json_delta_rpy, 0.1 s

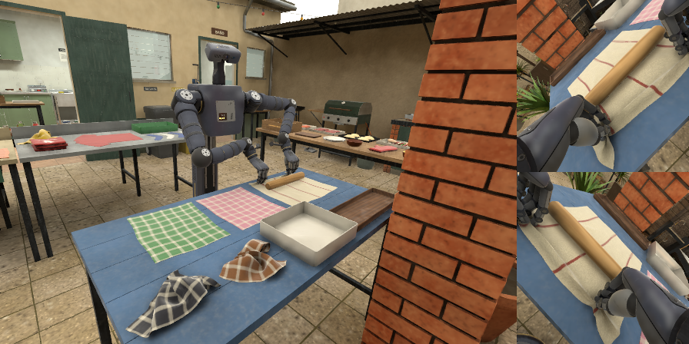R 348 82 18, 0 0 -100, 96 27 0, 0, tips 13 43 125, 22 51 126, 4 50 126, -13 47 122, -28 49 110. L 343 315 19, 0 0 -100, -98 19 0, 0, tips 18 -47 124, 23 -59 127, 5 -37 120, -12 -46 122, -28 -49 109. Base. Camera 1330 -852 529, -70 64 -32, 67 74 4

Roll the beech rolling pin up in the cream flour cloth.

{"right": {"position": {"x": 3.0, "y": -0.2, "z": 5.8}}, "left": {"position": {"x": 2.1, "y": 0.6, "z": 5.2}, "rotation": {"roll": 0.0, "pitch": 0.3, "yaw": 0.0}}}
